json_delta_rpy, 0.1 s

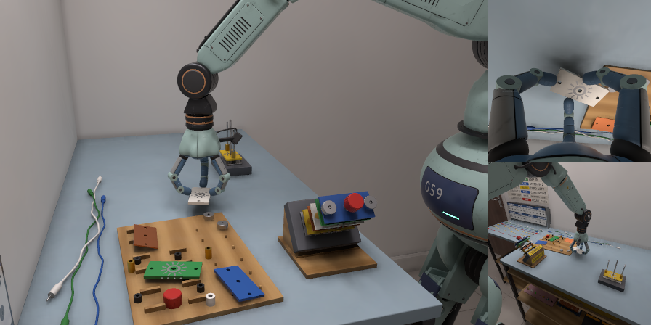R 552 -232 37, 0 1 -100, 32 95 1, 45, tips 0 -30 134, 27 14 134, -28 14 134. Base. Camera 708 654 405, -26 -91 -32, -96 28 0

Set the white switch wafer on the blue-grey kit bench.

{"arm": {"position": {"x": -10.1, "y": -19.1, "z": -1.0}, "grip": 0.21, "thumb": {"thumb_x": 0.0, "thumb_y": 1.0, "thumb_z": -0.3}}}
